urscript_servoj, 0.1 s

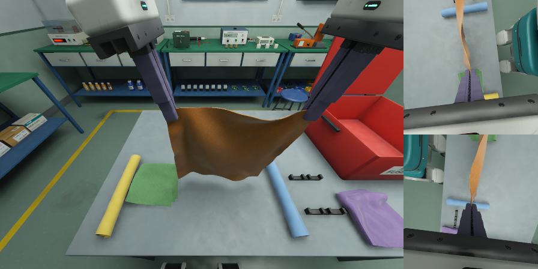R joints 138 49 -104 103 -51 102 -34, 370 -215 1146, -3 8 -100, 100 0 -3, 2. L joints 112 29 -71 99 -60 103 -10, 370 61 1145, -3 -21 -98, -100 1 3, 2. Torso joints 332. Base. Head 0 45. Camera 151 0 1303, 71 0 -71, 0 -100 0
servoj([2.4054, 0.8519, -1.8143, 1.8011, -0.8827, 1.7828, -0.5895]) # right
rq_move(251) # right
servoj([1.9502, 0.5115, -1.2422, 1.7290, -1.0491, 1.7949, -0.1768]) # left
rq_move(251) # left
set_torso([0.332])
set_base([0.000, 0.000, 0.0000])
set_head([0.0013, 0.7847])

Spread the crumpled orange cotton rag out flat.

servoj([2.4128, 0.9047, -1.8021, 1.8788, -0.8369, 1.7984, -0.5462]) # right
rq_move(255) # right
servoj([1.9491, 0.5189, -1.2326, 1.8033, -0.9991, 1.7938, -0.1079]) # left
rq_move(249) # left
